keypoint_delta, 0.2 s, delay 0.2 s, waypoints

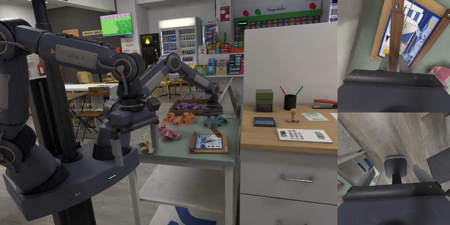R -100 270 563, 0 100 0, -70 0 -72, 110. L 219 486 1286, -1 100 0, -99 -1 -13, 27. Base. Camera 576, -2 28 96, 100 8 0

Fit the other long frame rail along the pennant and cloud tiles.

R499500500501500500501500500 L527524486510500512494500488 B501500500
